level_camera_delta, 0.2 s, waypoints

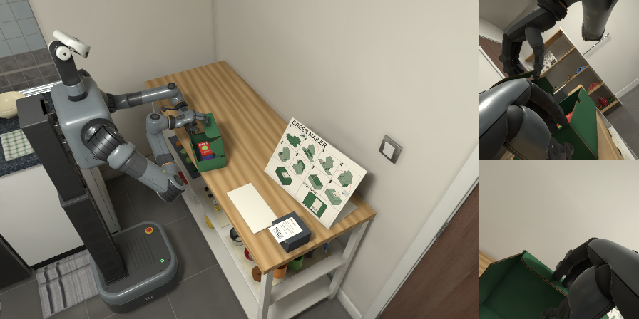R -184 1059 1279, 63 75 20, 72 -66 23, 39, tips 16 19 124, 26 74 125, 6 75 125, -15 75 121. L -256 1179 1368, 30 79 -53, -38 61 70, 23, tips 16 -27 123, 25 -66 125, 6 -67 124, -13 -41 67. Base. Camera 2113, 0 71 70, 100 0 0

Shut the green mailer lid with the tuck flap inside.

R495468504494500518503t500498500i500502500m500501500r500502500 L501510501502500502496t499500500i500500500m500507498r500500500 B500500500
